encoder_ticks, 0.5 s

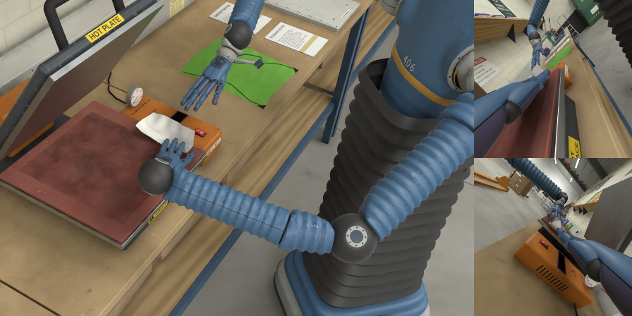R joints 85 69 -108 126 -143 23 -135, 598 -229 941, 23 21 -95, 70 65 31, 31, tips 62 120 84, 27 161 111, 4 173 117, -18 163 112. L joints 58 25 -53 70 -74 86 101, 784 65 921, -8 -26 -96, 38 88 -27, 32, tips 62 -120 84, 27 -161 111, 5 -172 117, -18 -163 112. Torso joints 458. Camera 1073 1242 2157, -27 -68 -68, -95 28 11
3010,2836,822,3483,420,2309,507,31,62,120,84,27,161,111,4,173,117,-18,163,112,2703,2329,1445,2844,1211,3024,3198,32,62,-120,84,27,-161,111,5,-172,117,-18,-163,112,458

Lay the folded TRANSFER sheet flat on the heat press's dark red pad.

3011,2836,821,3483,422,2310,506,31,62,120,84,27,161,111,4,172,117,-18,163,112,2714,2328,1440,2824,1204,3034,3188,28,62,-120,84,27,-161,111,6,-165,125,-20,-162,113,458
